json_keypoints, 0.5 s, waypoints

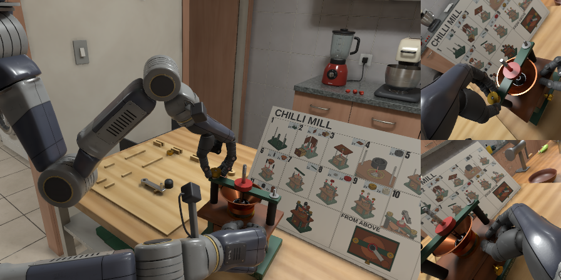R 511 -36 987, 44 80 -41, 88 -48 1, 0, tips 19 35 124, 17 55 124, 6 44 73, -10 40 64, -21 40 58. L 483 74 1062, -1 -1 -100, -99 -14 1, 17, tips 16 -30 124, 23 -63 125, 7 -62 125, -10 -42 57, -22 -41 52. Base. Camera 269 -473 1392, 31 86 -40, 94 -33 3
{"right": {"points": [458.6, -131.9, 1036.5, 502.5, -31.2, 987.2, 520.1, -40.7, 987.4], "thumb": [18.6, 34.7, 123.7], "index": [17.3, 55.3, 123.8], "middle": [6.3, 43.8, 72.8], "ring": [-9.7, 40.1, 64.4], "little": [-21.5, 39.5, 58.4]}, "left": {"points": [484.9, 75.1, 1182.2, 465.0, 71.5, 1062.4, 501.9, 76.7, 1061.9], "thumb": [16.1, -30.2, 124.1], "index": [23.4, -62.8, 124.6], "middle": [6.5, -62.3, 124.6], "ring": [-10.1, -41.6, 56.6], "little": [-21.6, -41.0, 51.5]}, "base": [0.0, 0.0, 0.000]}

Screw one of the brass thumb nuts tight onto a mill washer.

{"right": {"points": [460.1, -130.3, 1029.0, 500.9, -29.0, 977.9, 521.4, -39.9, 977.9], "thumb": [15.5, 33.3, 124.0], "index": [15.4, 60.0, 125.3], "middle": [6.3, 43.8, 72.9], "ring": [-9.8, 40.5, 64.0], "little": [-21.3, 39.5, 58.5]}, "left": {"points": [485.4, 74.3, 1180.8, 478.0, 82.4, 1060.8, 491.9, 64.9, 1060.8], "thumb": [15.6, -41.5, 121.2], "index": [23.1, -60.1, 124.2], "middle": [6.5, -59.8, 123.6], "ring": [-10.4, -42.9, 55.8], "little": [-21.2, -40.9, 51.6]}}
